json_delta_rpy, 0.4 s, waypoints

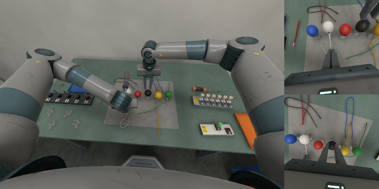R 595 0 111, -1 0 -100, 8 -100 0, 24. L 475 122 49, 43 6 -90, 13 -99 0, 3. Base. Camera 130 6 647, 60 4 -80, 7 -100 0

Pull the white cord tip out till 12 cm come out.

{"right": {"position": {"x": 0.2, "y": -0.3, "z": -0.2}, "rotation": {"roll": 0.1, "pitch": -0.2, "yaw": 0.0}}, "left": {"position": {"x": 19.1, "y": 2.4, "z": 1.4}, "rotation": {"roll": -0.1, "pitch": 0.6, "yaw": -0.1}, "grip": 0.00}, "base": {"forward": 0.1, "left": 0.0, "turn_left": 0.0}}
